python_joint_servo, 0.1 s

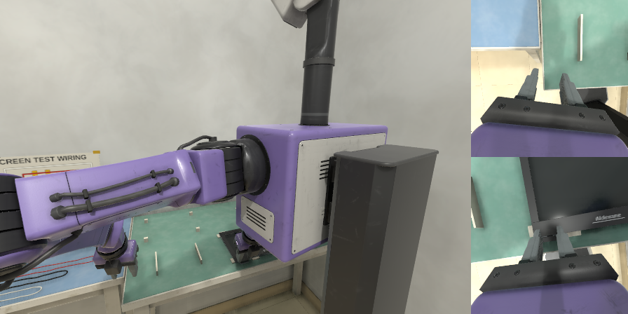R joints 67 6 63 116 -2 115 93, 289 23 24, 44 -8 -90, -19 -98 0, 30. L joints 80 108 66 129 56 43 -7, 362 401 75, 40 -16 -90, -37 -93 0, 44. Torso joints 818. Base. Camera -275 425 538, 82 -53 -21, -54 -84 1
right.servo_j([1.171, 0.112, 1.108, 2.023, -0.040, 2.009, 1.631])
right.gripper.move(0.030)
left.servo_j([1.396, 1.887, 1.144, 2.243, 0.984, 0.746, -0.117])
left.gripper.move(0.044)
torso.move(0.818)
base.move(0.000, 0.000, 0.000)

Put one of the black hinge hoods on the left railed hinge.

right.servo_j([1.170, 0.111, 1.109, 2.021, -0.038, 2.009, 1.629])
right.gripper.move(0.025)
